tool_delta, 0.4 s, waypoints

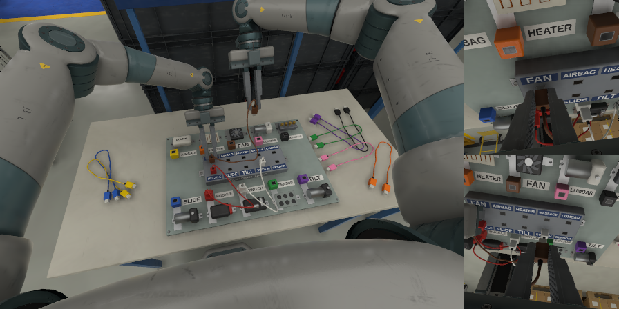R 73 438 471, 11 83 -54, 98 -1 19, 19. L -77 580 367, 11 78 -62, 98 1 19, 19. Base. Head -11 57. Camera 644, 0 84 54, 100 0 0

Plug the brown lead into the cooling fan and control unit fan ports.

R500500500500500500481 L505501507500500500481 B500500500
